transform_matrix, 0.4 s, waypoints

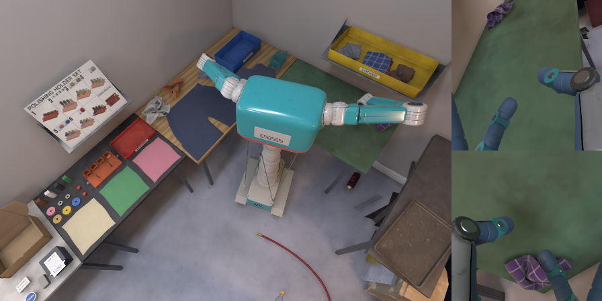R 309 -447 960, 18 -6 -98, 92 -33 19, 36, tips 0 -25 123, 96 0 109, 0 25 123, -90 0 114. L 294 101 982, 5 -95 -32, -99 -10 13, 32, tips 0 23 123, 95 0 109, 0 -23 124, -95 0 110. Base. Camera -792 -85 2350, 40 22 -89, 35 -93 -8
right matrix: 0.339 0.923 0.183 0.309 0.941 -0.333 -0.061 -0.447 0.005 0.193 -0.981 0.960; gripper: 0.036; thumb: 0.000 -0.025 0.123; index: 0.096 0.000 0.109; middle: 0.000 0.025 0.123; ring: -0.090 0.000 0.114
left matrix: 0.152 -0.987 0.054 0.294 -0.310 -0.100 -0.945 0.101 0.938 0.127 -0.321 0.982; gripper: 0.032; thumb: 0.000 0.023 0.123; index: 0.095 0.000 0.109; middle: 0.000 -0.023 0.124; ring: -0.095 0.000 0.110
base: 0.000 0.000 0.000

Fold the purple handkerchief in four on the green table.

right matrix: 0.344 0.804 0.485 0.288 0.939 -0.299 -0.170 -0.579 0.009 0.513 -0.858 0.888; thumb: 0.000 -0.024 0.123; ring: -0.094 0.000 0.110
left index: 0.097 0.000 0.109; ring: -0.096 0.000 0.109
